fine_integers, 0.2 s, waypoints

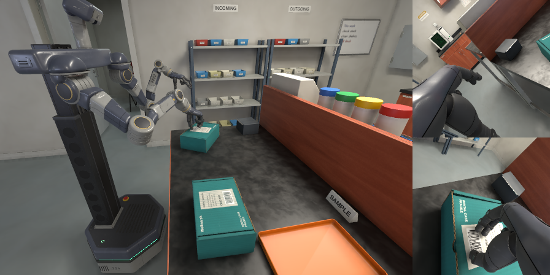R 518 81 914, 4 3 -100, 80 60 5, 32, tips 15 23 124, 23 70 125, 7 70 125, -10 40 66, -21 39 60. L 413 434 1064, 30 -6 -95, -93 19 -31, 96, tips 15 12 123, 24 -106 124, 7 -106 126, -10 -40 66, -21 -39 59. Base. Camera 594 -939 1337, -1 90 -44, 100 1 -2
51798,8142,91413,14020,27880,691,3230,1467,2294,12418,2338,7009,12519,663,7039,12518,-965,4016,6607,-2135,3891,5976,41303,43389,106385,-18481,22621,-3614,9600,1505,1246,12283,2356,-10569,12432,671,-10633,12561,-991,-3995,6580,-2092,-3863,5936,0,0,0

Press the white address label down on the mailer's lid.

51809,6142,95413,14052,27850,698,3119,1504,2327,12430,2385,7005,12516,661,7057,12524,-967,4019,6638,-2067,3887,5943,41460,43323,106232,-18457,22605,-3596,9600,1507,1185,12264,2355,-10547,12443,668,-10652,12559,-994,-3993,6592,-2127,-3839,5945,24,25,1
